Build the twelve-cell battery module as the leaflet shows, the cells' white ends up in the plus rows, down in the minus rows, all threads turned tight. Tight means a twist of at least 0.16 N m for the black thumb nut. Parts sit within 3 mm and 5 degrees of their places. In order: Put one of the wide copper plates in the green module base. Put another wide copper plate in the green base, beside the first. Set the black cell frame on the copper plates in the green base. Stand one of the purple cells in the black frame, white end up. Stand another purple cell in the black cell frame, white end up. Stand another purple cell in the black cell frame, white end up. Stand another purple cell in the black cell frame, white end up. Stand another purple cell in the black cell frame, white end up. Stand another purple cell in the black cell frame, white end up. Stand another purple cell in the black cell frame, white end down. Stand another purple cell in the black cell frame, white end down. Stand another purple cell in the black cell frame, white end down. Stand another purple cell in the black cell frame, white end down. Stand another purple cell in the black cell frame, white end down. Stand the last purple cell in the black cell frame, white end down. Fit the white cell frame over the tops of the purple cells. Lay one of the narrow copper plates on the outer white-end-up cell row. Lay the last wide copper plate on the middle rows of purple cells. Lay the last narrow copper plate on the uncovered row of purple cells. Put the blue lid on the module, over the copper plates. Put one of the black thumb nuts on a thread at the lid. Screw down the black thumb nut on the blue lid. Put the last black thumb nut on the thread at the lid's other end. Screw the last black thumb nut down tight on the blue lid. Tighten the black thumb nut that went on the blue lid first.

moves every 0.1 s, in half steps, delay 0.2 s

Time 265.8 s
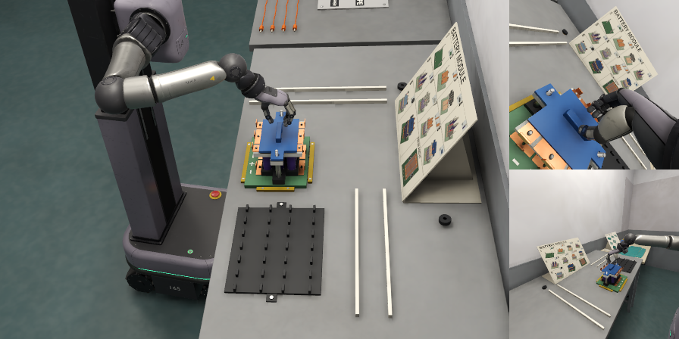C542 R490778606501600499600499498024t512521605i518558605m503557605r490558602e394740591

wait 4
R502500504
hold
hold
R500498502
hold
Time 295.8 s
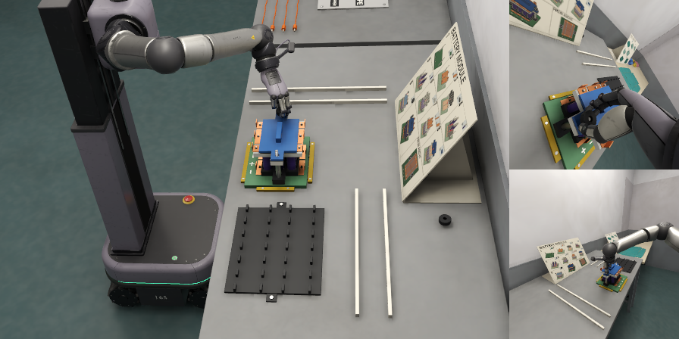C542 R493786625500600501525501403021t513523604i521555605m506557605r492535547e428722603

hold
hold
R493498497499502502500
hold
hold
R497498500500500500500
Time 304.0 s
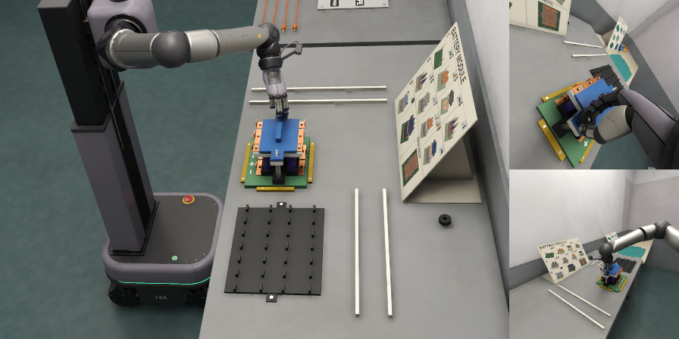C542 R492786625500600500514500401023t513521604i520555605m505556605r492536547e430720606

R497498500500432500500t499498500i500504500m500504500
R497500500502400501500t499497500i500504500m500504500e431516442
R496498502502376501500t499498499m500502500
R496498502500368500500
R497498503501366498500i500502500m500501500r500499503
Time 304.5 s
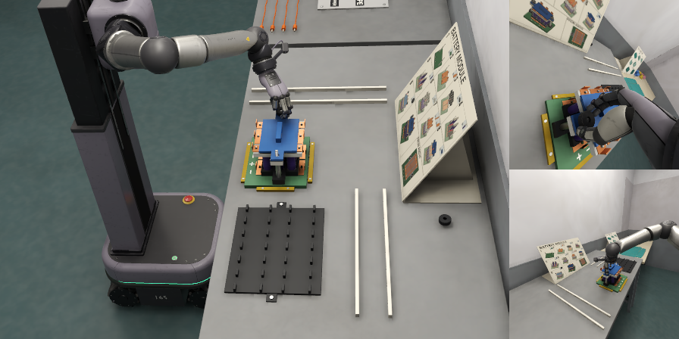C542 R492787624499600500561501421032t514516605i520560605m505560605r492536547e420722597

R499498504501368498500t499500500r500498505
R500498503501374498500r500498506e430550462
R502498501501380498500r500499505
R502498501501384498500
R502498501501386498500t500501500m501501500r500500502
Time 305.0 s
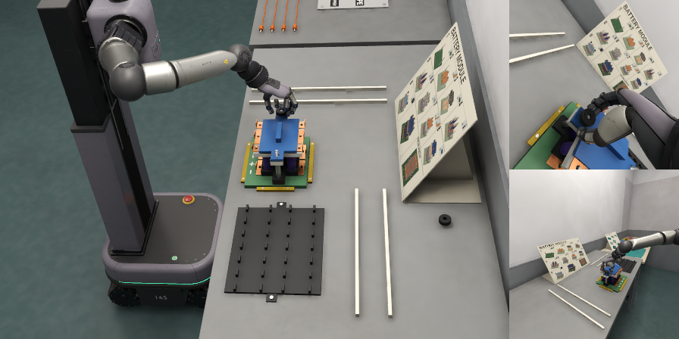C542 R492787624499600500600501505033t513516604i520562605m505561605r492534553e404731588

R502496501501386498500
R502496501501382498500
R500498503501376498500
R500498503501372498500e579506530
R499498504501368498500
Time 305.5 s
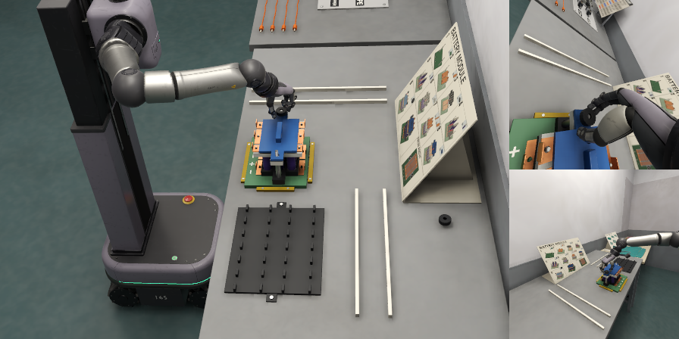C542 R492786624499600499561501579033t513516604i520562605m506562605r492534555e409733589

R499498504503366500500
R499498504503374500500
R499498504503400500500
R499498504501430498500
R499498502498462499500
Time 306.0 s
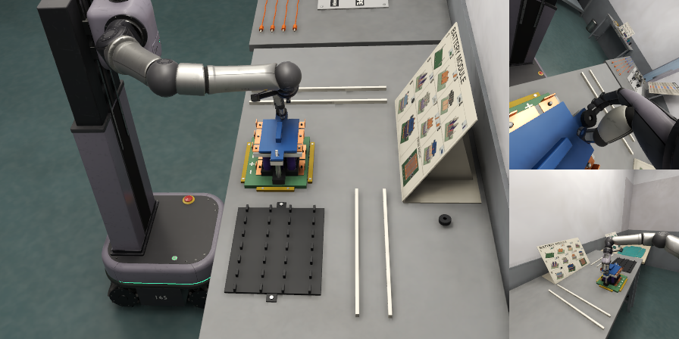C542 R492786624500600501474499596033t513516604i520562605m506563605r492534555e429734600

hold
hold
hold
R497498503i500498500m500499500
Rt500504500i500495500m500496500
Ri500495500m500496500
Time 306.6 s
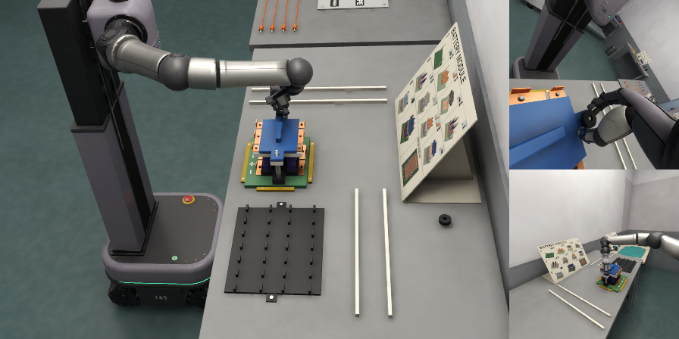C542 R492786624500600500458500591033t513516604i520562605m506562605r492534555e432734603

R497498500500510500500t500504500i500495500m500496500
R497498500500524500500t500503501i500499500e481504482
R497498500498556499500t500503500m500501500
R498498499498592499500t500504500
R500498500498618499500t500501500i499498500m499499500
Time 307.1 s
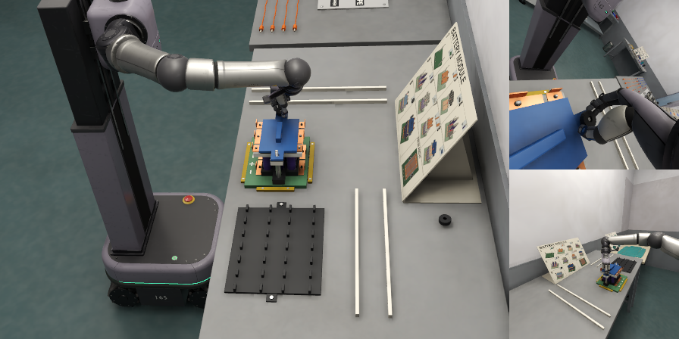C542 R492786624500600500470500595025t513521605i520558606m506560605r492534555e429734600

R499498502500630500500t501508498i499494499m499494499r500500499e397500443
R500498503501630498500t501515495i498490497m499490497r500500498
R502498501501630498500t502520493i498487496m500488496r500500497
R502498501500624497500
R502498501500616497500t501518494r500500498
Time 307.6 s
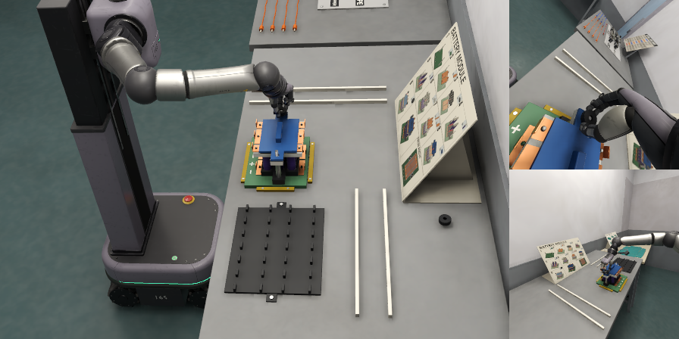C542 R492786624499600498557502582021t513525604i520558605m505560605r492534553e410734589

R501498498501610496500r500500498
R501498498500608497500r500500498
R503498497500610497500r500500498
R503498497500596497500
R503496497498574496500r500501498
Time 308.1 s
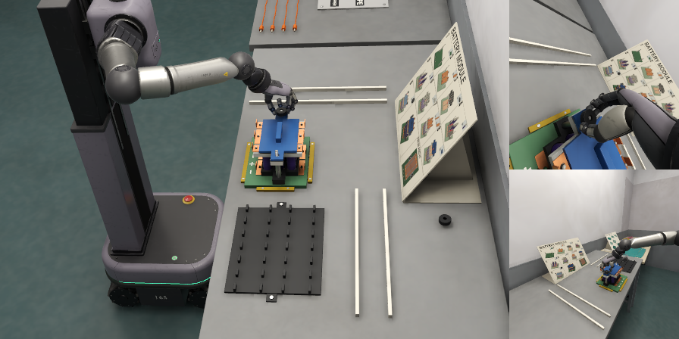C542 R492787625499600500599501513021t513525604i521557605m505559605r492534550e403729588

R501498496498556499500
R501498496497548500500
R501498496497546500500
R501498496497546500500r500501499
R499498494498546499500
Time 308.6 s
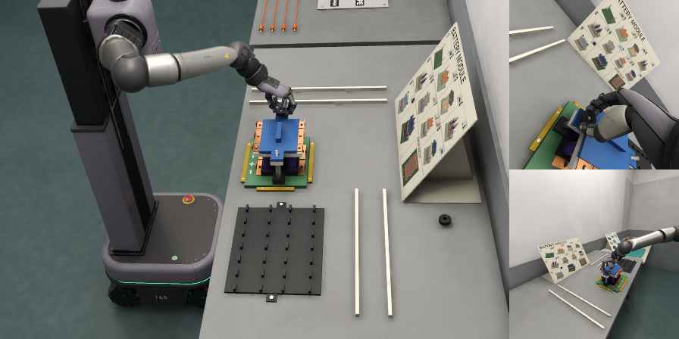C542 R492786625500600500595500468021t514524604i521557605m505558605r492535548e408724591

R499498494498546499500
R499498494497544500500
R499498494497544500500
R499498494497546500500
R499498494497546500500
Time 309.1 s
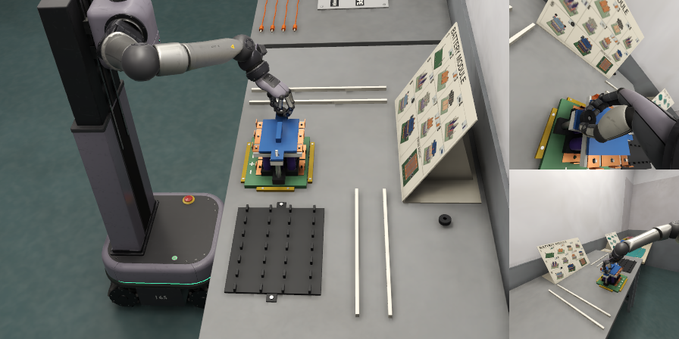C542 R492786625500600500580500440021t514524604i521557605m505558605r492536547e415720596

R498498493497546500500
R498498493497546500500t499519493i498490497m500492497r500501499
R497498500500496500500
hold
hold
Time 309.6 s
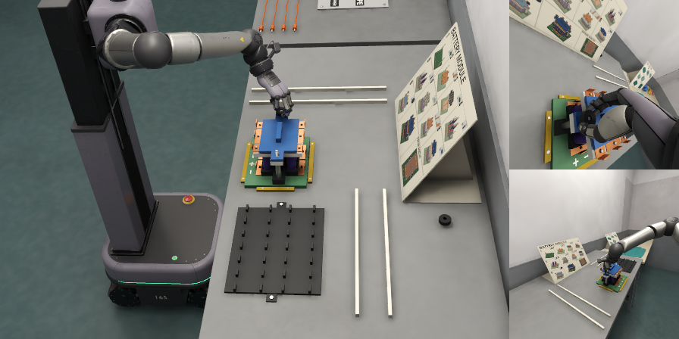C542 R492787625500600500560500420021t514523604i520556605m506558605r492536547e421717601

R498498499
hold
R499498502500500500500
hold
hold
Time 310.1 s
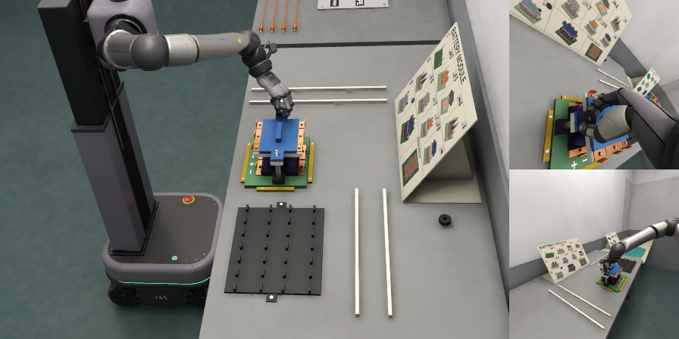C542 R492787625500600500567500426021t514524604i520556605m506558605r492536546e419717599

hold
R499498502
hold
hold
hold
hold
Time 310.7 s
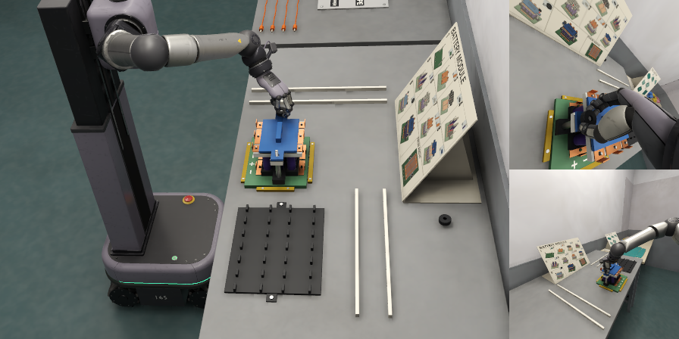C542 R492787625500600501567500426021t513524604i520556605m506558605r492536546e419717599

R498498499500496500500t499510498i499495499m500495499
R497498497497490500500t501500500i500499500m500499500
R497498497498480499500t500499500i500502500m500501500
R497498497498466499500t500498500i500503500m500503500
R498498499500436500500t499497500i500504500m500504500
R498498499500408500500
R498498499500388500500t499498500m500501500e429554451
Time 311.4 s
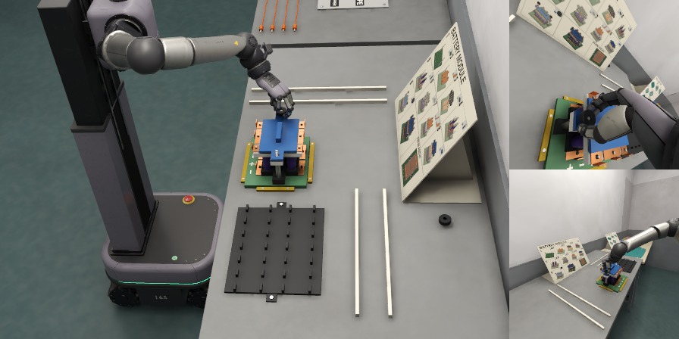C542 R492787625500600500580500440028t514520604i521560605m506561605r492536546e414719596

R498500499501382498500t499498500r500500501
R500498500501384498500r500499504
R500498500500388497500i499501500r500497505
R502498501500392497500t500499500r500498506
R500498500500394497500
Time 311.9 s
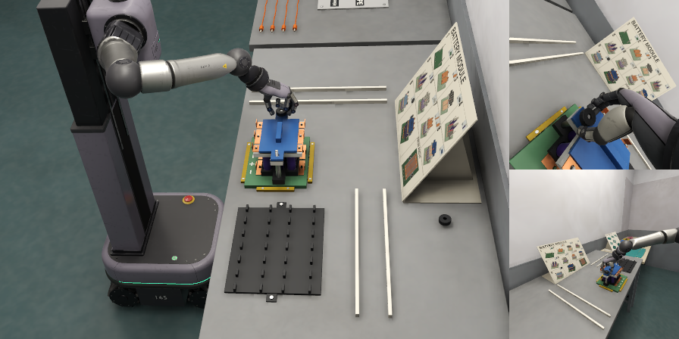C542 R492787624499600500598501520032t513518604i520562606m506562605r492535550e403728588

R500498500500390497500r500500503
R500498500501386498500r500500502
R500498503501380498500i500499500
R500498503501378498500e585514532
R499498502501376498500
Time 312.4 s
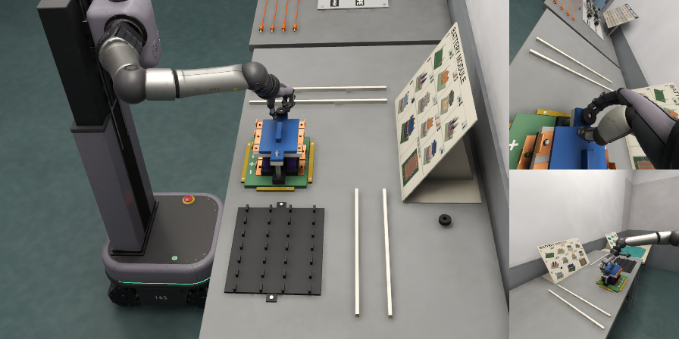C542 R492787623500600500553500585033t513517604i520563606m505563606r492534555e410731590

R499498502501376498500
R499498502501388498500i500498499
R499498502500410500500
R497498500500440500500
Rm500498499
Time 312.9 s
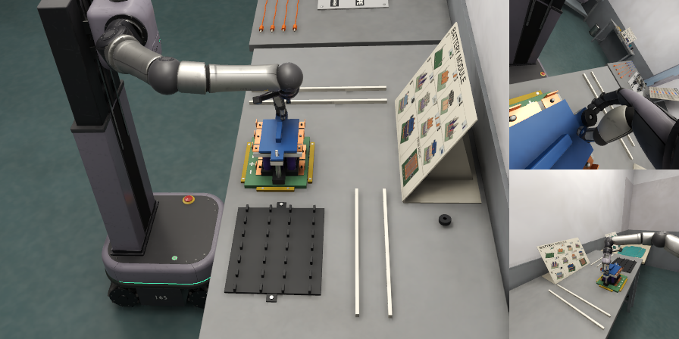C542 R492787624500600502471499596033t513517604i520562605m505563606r492534555e429733600

Ri500500501
hold
Ri500501500
hold
R497498503t500505500i500494500m500499500r500500501
R498496506497502500500i500496500m499500500
R498496509496510499500i500495500m500501500
